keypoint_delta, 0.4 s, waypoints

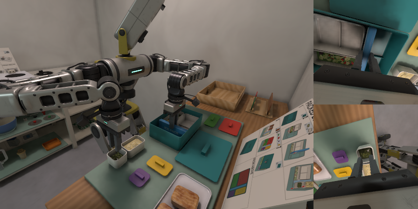R -130 354 388, 0 100 0, -80 0 60, 20. L 91 374 557, 1 100 0, -60 0 -80, 19. Base. Camera 449, 2 44 90, 100 -4 0

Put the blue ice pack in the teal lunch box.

R501523501501501501501501501 L500498500494500491507500509 B500500500
